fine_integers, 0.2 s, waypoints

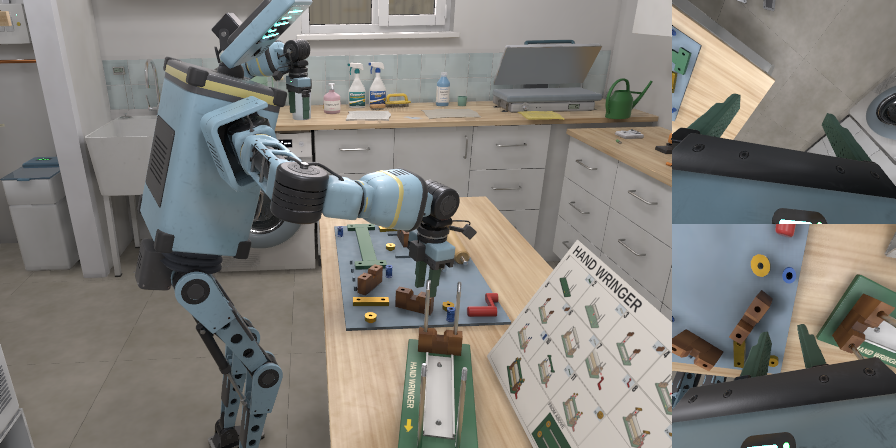R 307 -589 100, -5 4 -100, -4 -100 -4, 36. L 388 304 335, 0 1 -100, 0 100 1, 110. Base. Camera -334 -1443 689, 41 83 -38, 89 -45 -1
30675,-58861,9974,-31015,599,756,3622,38771,30424,33550,-5,-31394,-81,11000,0,0,0

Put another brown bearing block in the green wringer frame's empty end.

31667,-57950,9755,-29869,5087,2617,3622,38769,30392,33536,-6,-31388,-79,11000,-22,-14,1
